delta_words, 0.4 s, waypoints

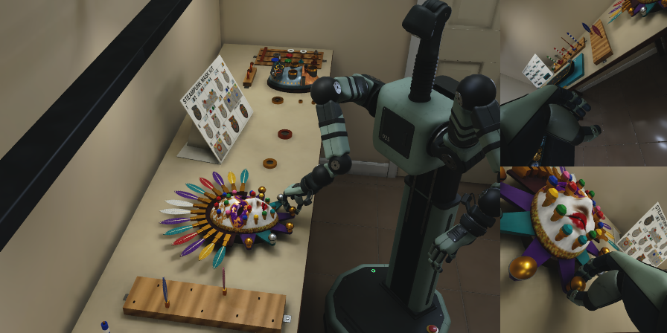R 125 1185 1375, 0 100 -1, -80 0 60, 18, tips 13 22 104, 20 53 105, 6 53 105, -8 36 47. L 471 1010 963, 0 100 0, 95 0 33, 27, tips 13 -20 104, 18 -58 105, 3 -59 105, -10 -59 102. Base. Camera 1249, -1 59 81, 100 1 0

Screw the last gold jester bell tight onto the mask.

R right 2 up 1 cw 47 close 15t501515496i499491497m500492497r500500500 L right 0 tipaway 0 close 1t500500500i500500500m500500500r500500501 B500500500
